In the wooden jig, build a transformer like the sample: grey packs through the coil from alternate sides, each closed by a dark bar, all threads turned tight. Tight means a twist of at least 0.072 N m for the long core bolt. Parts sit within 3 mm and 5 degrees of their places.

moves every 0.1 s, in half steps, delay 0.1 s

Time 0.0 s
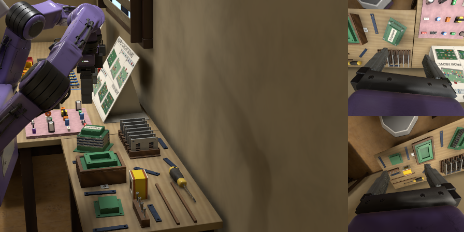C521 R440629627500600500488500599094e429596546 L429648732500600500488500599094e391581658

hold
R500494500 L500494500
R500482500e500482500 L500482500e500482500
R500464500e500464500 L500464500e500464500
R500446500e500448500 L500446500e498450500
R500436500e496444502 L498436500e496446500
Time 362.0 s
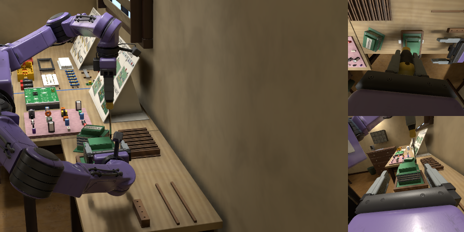C521 R450669633472500596596500528094e429633513 L450643667500600500530500405031e402599734

L500498498500358500500
L500500498500360500500
L500500498500360500500e474444480
L500498498500358500500
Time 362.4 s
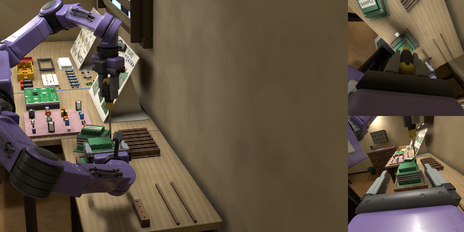C521 R450669633472500596596500528094e430633513 L450643667500600500592500461031e397588731

L500498500500358500500e472448474
L502498500500358500500
L502498500500360500500e471448465
L502498500500358500500
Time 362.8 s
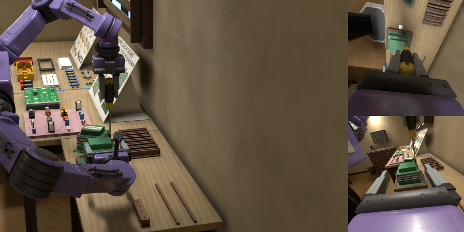C521 R450669633472500596596500528094e429633513 L451643667500600500589500545031e392579726

L500498500500358500500e470448457
L500498502502358500500
L500500500502360500500e468452447
L502500500500358500500
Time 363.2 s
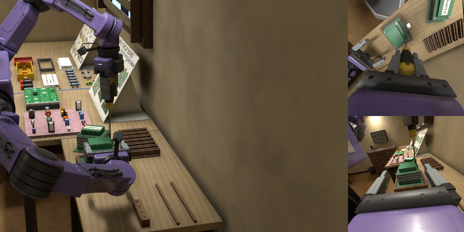C521 R450669633472500596596500528094e429633513 L451643667499600500534500594031e388572720

L502504500500366498500
L502508502500406498500e481476460
L500512502e494492481
L498510502500486500500
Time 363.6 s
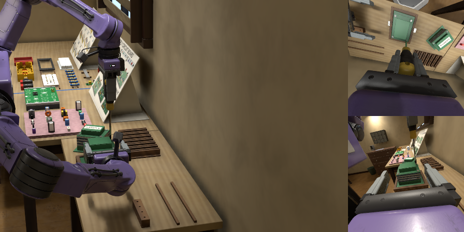C521 R450669633472500596596500528094e429633513 L451644667500600500462500593031e383564710

L500506502500502500500
L500504500500522500500
L500504500500550500500
L500504500500586502500
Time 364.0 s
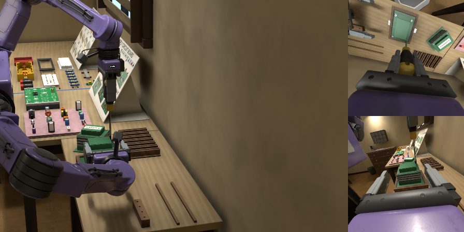C521 R450669633473500596596500527094e429633513 L451644667501600500472500596031e383565711

L498504500500614502500e529538555
L498504500500630502500
L498504502500636502500
L498504502500638502500e533554555
